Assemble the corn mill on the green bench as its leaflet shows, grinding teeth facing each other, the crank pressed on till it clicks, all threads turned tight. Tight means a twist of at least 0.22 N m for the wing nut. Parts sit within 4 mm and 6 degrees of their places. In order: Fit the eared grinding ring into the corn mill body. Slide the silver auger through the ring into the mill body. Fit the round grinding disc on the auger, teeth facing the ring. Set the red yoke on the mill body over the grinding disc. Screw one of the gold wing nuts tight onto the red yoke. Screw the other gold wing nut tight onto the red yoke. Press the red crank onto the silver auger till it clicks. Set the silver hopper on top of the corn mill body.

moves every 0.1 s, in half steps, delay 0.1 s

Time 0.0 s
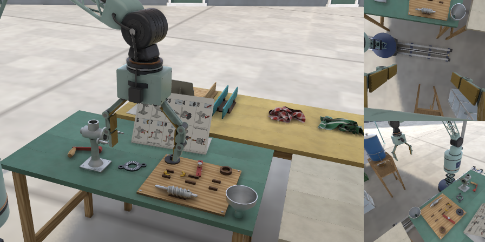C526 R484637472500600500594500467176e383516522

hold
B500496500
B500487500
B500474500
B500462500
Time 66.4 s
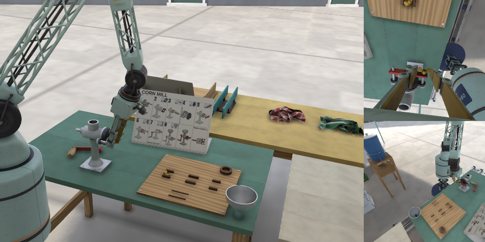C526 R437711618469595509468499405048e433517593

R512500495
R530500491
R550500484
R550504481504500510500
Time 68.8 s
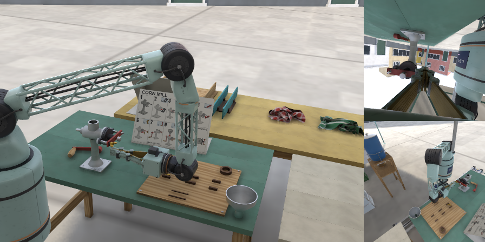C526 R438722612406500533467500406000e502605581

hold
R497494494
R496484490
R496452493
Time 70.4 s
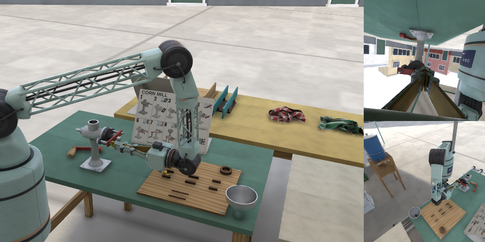C526 R442721621405499532468500405000e500606588

R481502444
R484494453
R491482476
R496452493
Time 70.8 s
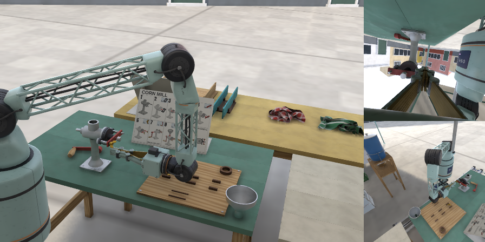C526 R438722612406499534466500406000e502605580

R500426500
R503440506
R505472514
R511492539
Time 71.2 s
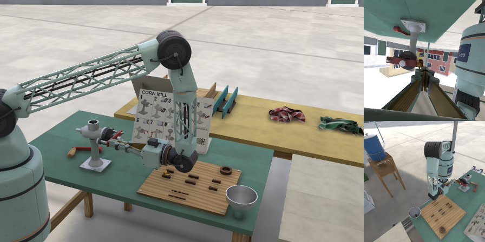C526 R438710612406501534466500406000e498592579

R519498556
R515506549
R507518526
R504548510
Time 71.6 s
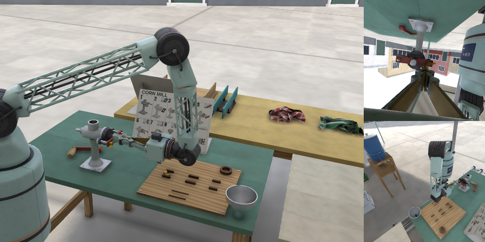C526 R441709621405501532468500405000e497593587

R501572501
R497560494
R494530484
R485508462
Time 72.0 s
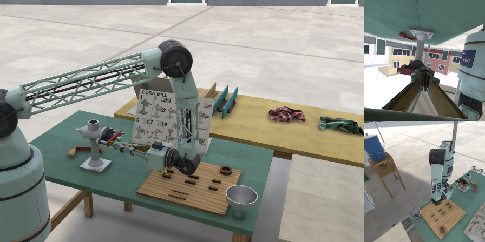C526 R441721621405499532468500405000e500606588

R480502445
R484494453
R493482474
R497452494
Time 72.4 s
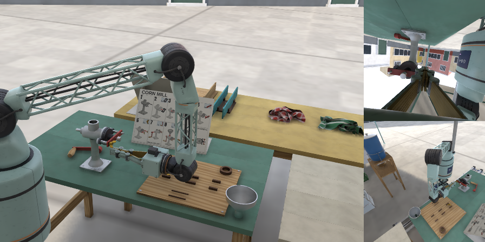C526 R438722612406499535465500406000e502605580

R499426499
R501440504
R506472516
R512492540
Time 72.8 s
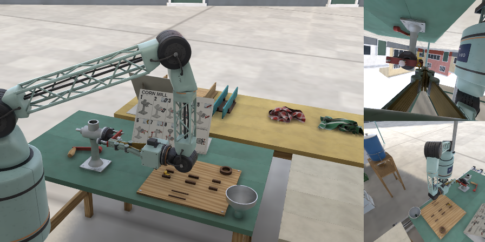C526 R438710611406502534466500406000e498592579

R519500556
R515506549
R507518526
R502548509
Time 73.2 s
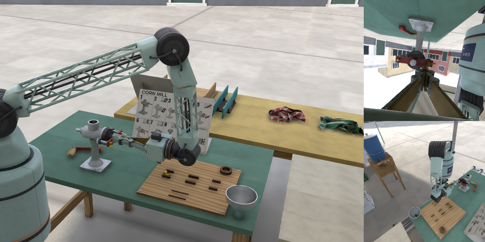C526 R441709621405501532468500405000e497593587

R501574501
R499562496
R494530484
R485508462
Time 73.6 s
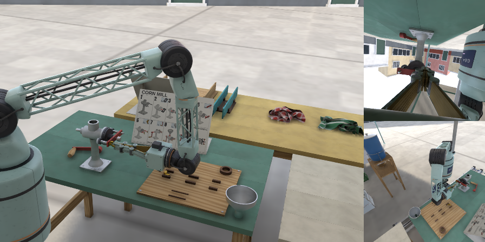C526 R441721622405499532468500405000e500606588

R479500444
R482494454
R491484476
R499452493
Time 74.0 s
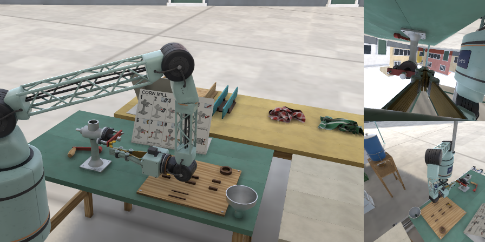C526 R437722612406499534466500406000e502605580

R501426499
R503440506
R506472516
R511490539
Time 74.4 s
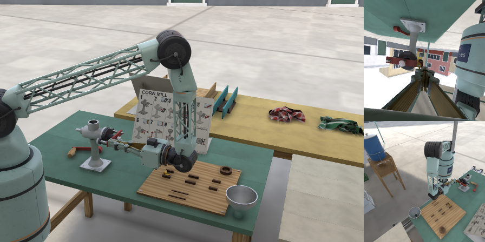C526 R437710612406502534466500406000e498592579

R517500557
R515508549
R509518524
R504548507
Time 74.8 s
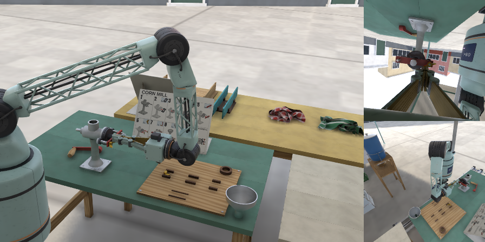C526 R440710621405501532468500405000e496593587

R501572501
R497560494
R494530484
R485508462
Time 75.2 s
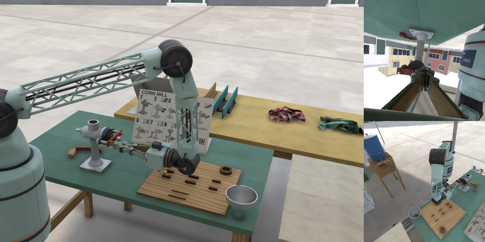C526 R441721622405499532468500405000e500606589

R480502445
R484494453
R491490476
R496492493
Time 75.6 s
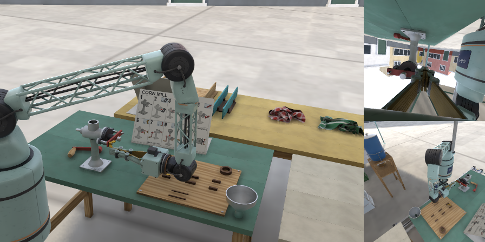C526 R437722612406500535465500406000e502604580

hold
hold
R501498501
hold
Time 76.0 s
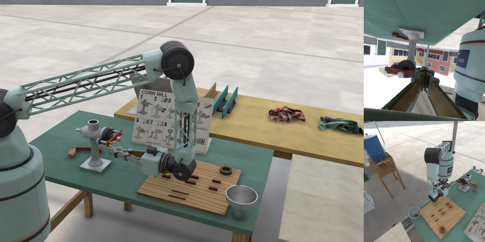C526 R437721611406500533467500406000e502603580

hold
hold
R510500496
R520500492501500499500
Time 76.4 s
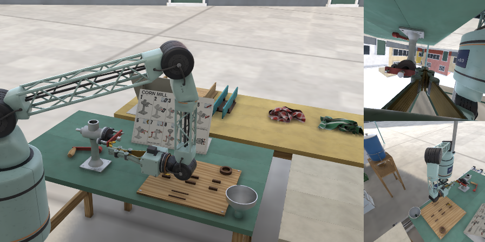C526 R437721612406500533467500406000e502603580

R519500494510500496500
R511498498523500493530
R506496503542500486500
R505494506558500480500
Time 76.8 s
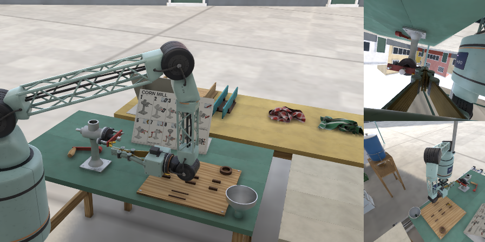C526 R440720610406500533467510406000e502603579

R504492507565500479500
R504492507566500478500
R504492507568500476500
R504492507568500476500
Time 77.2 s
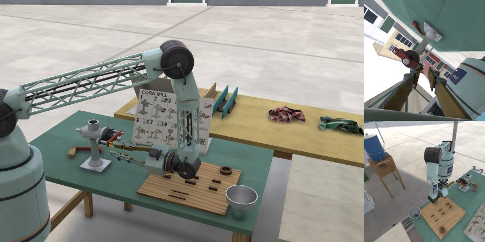C526 R441719612406500533473557422030e502602580

R504494507566500478500
R504494507566500478500
R505492509566500478500
R505492509565500479500
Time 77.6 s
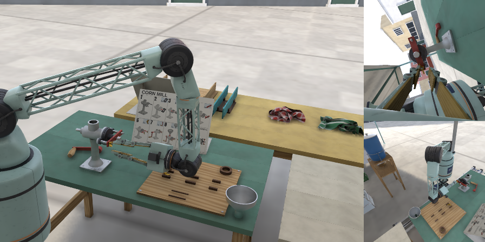C526 R442717613406500533487592462030e501601581

R504494507558500480500
R501496504547502484500
R490496507529502490500
R478498509512500495500
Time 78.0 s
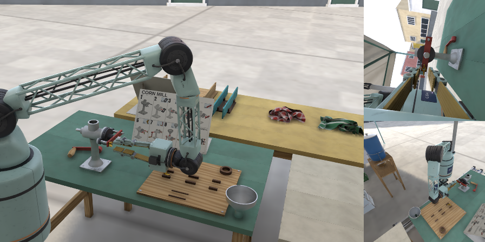C526 R443716615406500533502600506030e500600582

R474500510
R478500506500500500483
R489500502
hold
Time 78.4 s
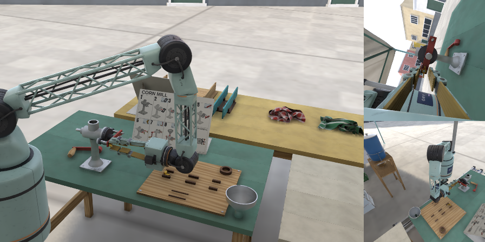C526 R438716617406500533504599511030e499599584

hold
R501500501494500503500
R501500501467500511500
R500500500438500521495
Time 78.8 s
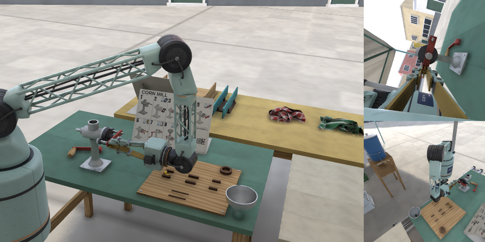C526 R438716617406500533503599510016e499599584

R500500500427500526500
R500500500427500526500
R500500500427500526500
R500500500425500525500
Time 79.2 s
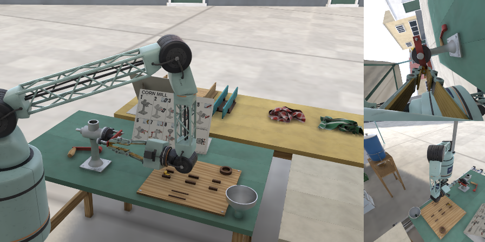C526 R438716617406500533486590459016e499599585

R500500500424500526500
R500500500431500525500
R500500500460500515500
R500500500486500505500
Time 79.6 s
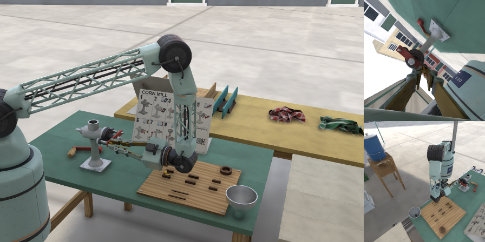C526 R438716617406500533472550418016e499599585

hold
hold
R500500500468500510500
R500500500437502523500
